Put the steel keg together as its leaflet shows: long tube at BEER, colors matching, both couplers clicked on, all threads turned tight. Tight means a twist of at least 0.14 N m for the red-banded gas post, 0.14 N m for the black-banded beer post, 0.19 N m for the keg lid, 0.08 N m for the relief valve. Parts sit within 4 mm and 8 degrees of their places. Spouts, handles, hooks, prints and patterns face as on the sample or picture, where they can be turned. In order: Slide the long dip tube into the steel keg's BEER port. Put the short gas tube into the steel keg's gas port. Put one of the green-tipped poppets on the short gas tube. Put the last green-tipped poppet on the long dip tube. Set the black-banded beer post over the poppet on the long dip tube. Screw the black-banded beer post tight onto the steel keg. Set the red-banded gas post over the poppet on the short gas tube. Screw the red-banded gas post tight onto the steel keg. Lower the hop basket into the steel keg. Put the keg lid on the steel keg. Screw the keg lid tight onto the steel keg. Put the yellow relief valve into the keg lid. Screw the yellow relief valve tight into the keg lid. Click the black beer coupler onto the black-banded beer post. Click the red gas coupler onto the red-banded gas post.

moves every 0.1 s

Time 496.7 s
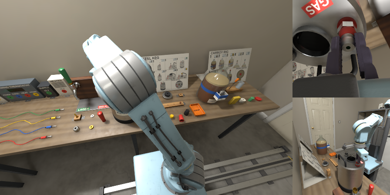C547 R451594357501600500402500521018e493533288

hold
hold
hold
R500500500500512500500
R499500499500525500500
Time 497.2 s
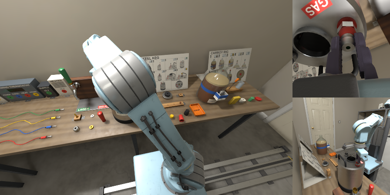C547 R451594357501600500404500528018e493533287

R499500498500537500500
R498500497500546501500
R497500498500550501500e486506491
R497500498500551500500
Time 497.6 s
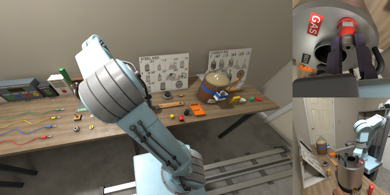C547 R451594355500600499440500580018e487535283

R497500499501550500500
R496500499501551500500
R496500500500551500500
R496500501500550500500
